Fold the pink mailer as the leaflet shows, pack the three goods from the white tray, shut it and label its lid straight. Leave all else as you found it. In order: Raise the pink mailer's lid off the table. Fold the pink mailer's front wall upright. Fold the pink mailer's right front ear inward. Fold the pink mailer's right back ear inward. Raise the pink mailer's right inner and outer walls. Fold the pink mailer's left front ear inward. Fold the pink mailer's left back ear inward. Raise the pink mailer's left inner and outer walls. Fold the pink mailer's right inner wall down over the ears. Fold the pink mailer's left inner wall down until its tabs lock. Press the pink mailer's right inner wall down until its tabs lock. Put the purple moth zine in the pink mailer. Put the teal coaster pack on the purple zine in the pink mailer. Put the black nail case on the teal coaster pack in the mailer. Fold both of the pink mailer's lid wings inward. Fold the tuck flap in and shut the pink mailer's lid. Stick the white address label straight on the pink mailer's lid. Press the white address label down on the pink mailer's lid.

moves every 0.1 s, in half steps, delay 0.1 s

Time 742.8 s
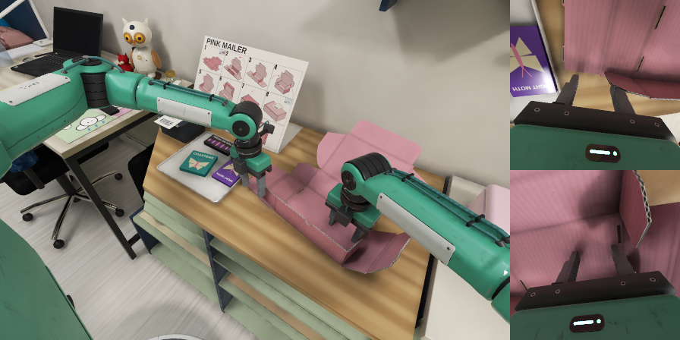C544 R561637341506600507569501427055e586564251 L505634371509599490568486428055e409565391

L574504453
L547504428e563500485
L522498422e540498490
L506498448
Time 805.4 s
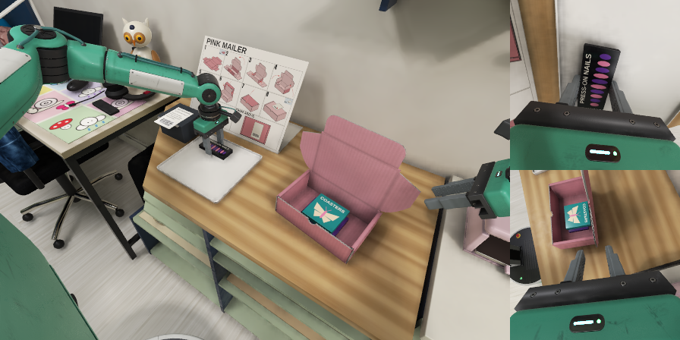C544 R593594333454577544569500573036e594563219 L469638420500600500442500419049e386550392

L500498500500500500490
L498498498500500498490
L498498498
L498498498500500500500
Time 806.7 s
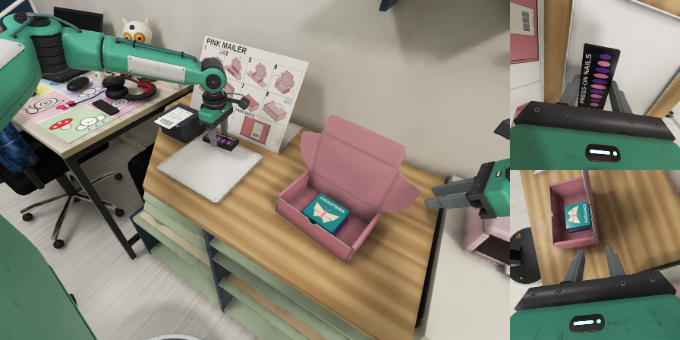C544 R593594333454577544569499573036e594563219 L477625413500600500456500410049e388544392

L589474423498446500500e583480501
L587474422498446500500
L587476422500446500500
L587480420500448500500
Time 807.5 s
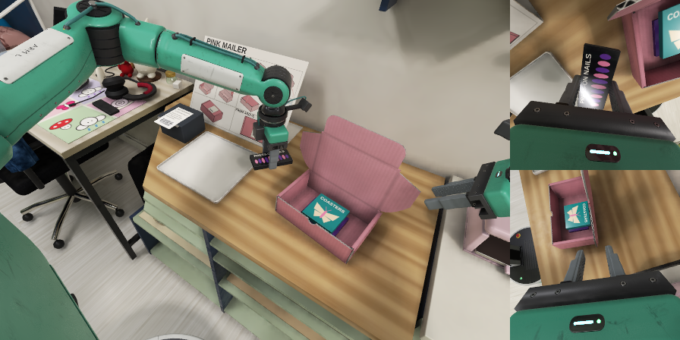C544 R593594333454577544569500573036e594563219 L513617382499600500527501404049e424538389

L587502420498462500500e599506463
L589502421500462500500e598508456
L589502421500462498500e594510452
L589502421500462498500e596510444
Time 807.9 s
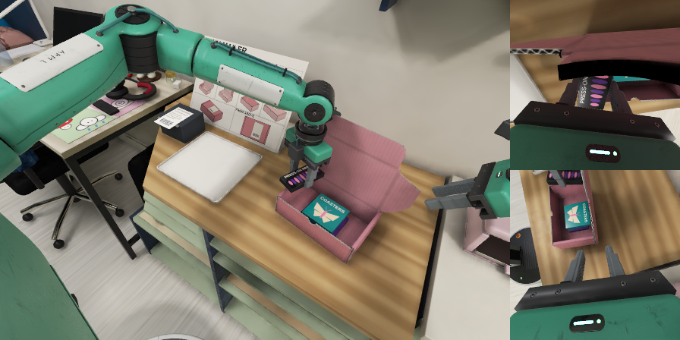C544 R593594333454577544569500573036e594563219 L536617363499600500557500418049e445538381

L580502427500466498500
L550500453500480498500
hold
hold
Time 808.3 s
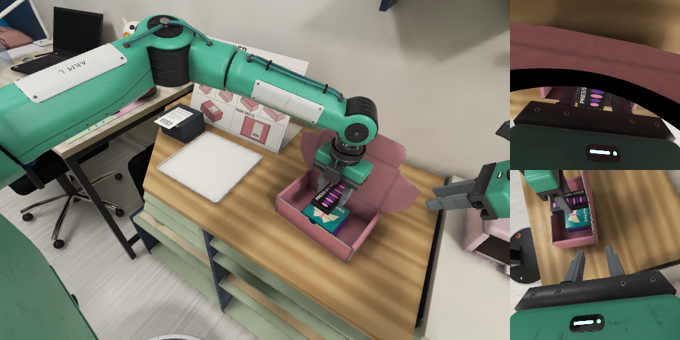C544 R594594333454577544569500573036e594563219 L550618351500600500572500431049e461539370

L495498503500500500500
hold
hold
L496542499
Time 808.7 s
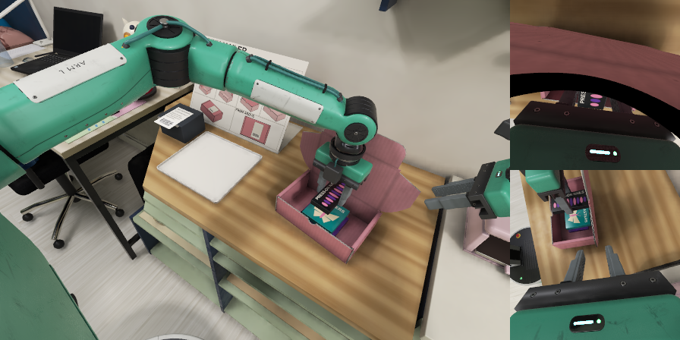C544 R593594333454577544569500573036e594563219 L550618351500600500572500431049e461540370

L496578499500498500500
L496574499e511542494
L498544500
L498518500500500498500
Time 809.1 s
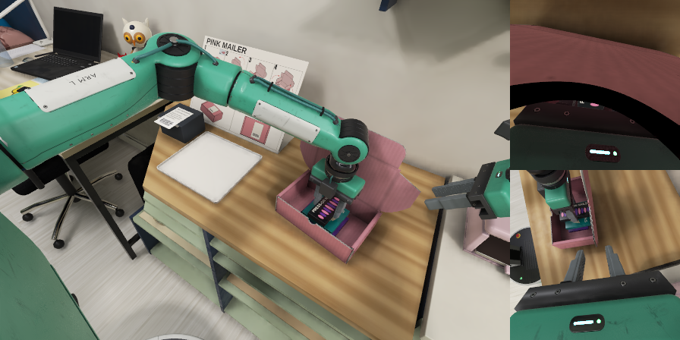C544 R593594333454577544569500573036e594563219 L550630351499600500573500431049e463546370

hold
L496500499
hold
L498500500500500500513
hold
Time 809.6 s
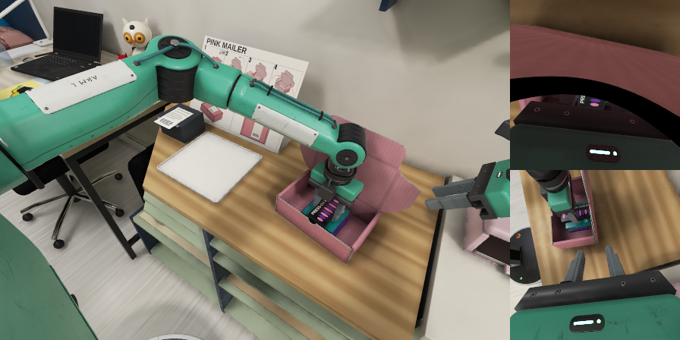C544 R593594333454577544569500573036e594563219 L550632351500600500573500431049e463548370

hold
hold
L496488499
L496448499
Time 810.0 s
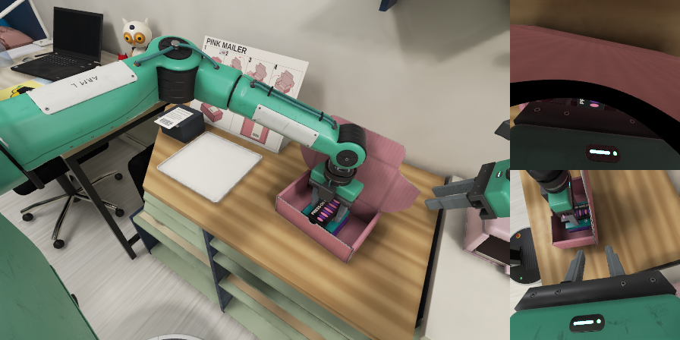C544 R593594333454577544569500573036e594563219 L550633351500600500573500431062e463548370

L491406505
L470402526e467442519
L446420550
L427444568
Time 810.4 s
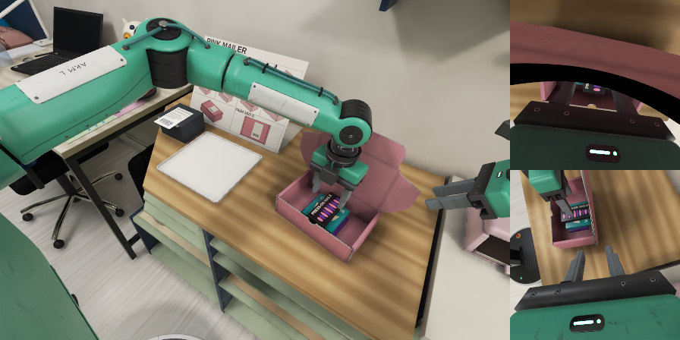C544 R593594333454577544569500573036e594563219 L549620352500600500573500431062e459539372

L417460576500502500500
L419466581501510496500e410484543
L425468580500520490474e405488540
L449470569499538482500e412504535
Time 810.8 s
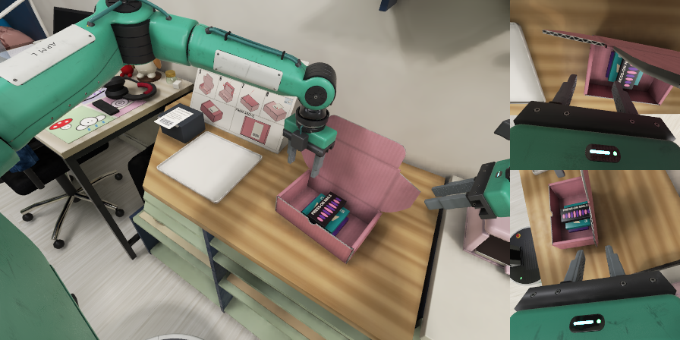C544 R593594333454577544569500573036e594563219 L533609367501600500572500430062e440533382

L475476555500554472500e425518529
L496482540501562468500
L506484529501562468500
L511486524501562468500
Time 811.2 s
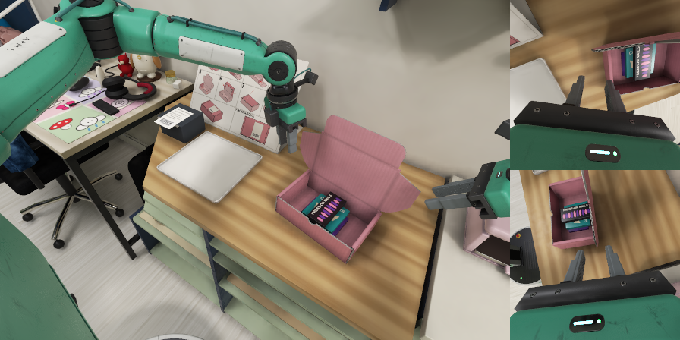C544 R593594333454577544569500573036e594563219 L525603381520598496540489409036e422535389

L511484524501564466500e466540511
L509484524501564466500
L509484522501562466500
L507484519501562466500
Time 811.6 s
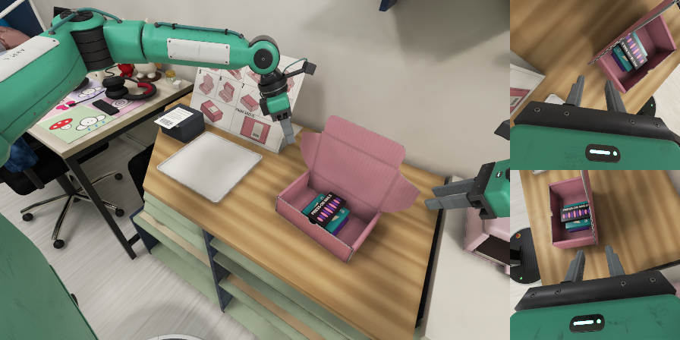C544 R593594333454577544569500573036e594563219 L527600387538591483491485402036e413543391

L507484519503562468500
L505484519503564468500e512540498
L505484517501560468500e521538495
L502488510501536480500e521524497
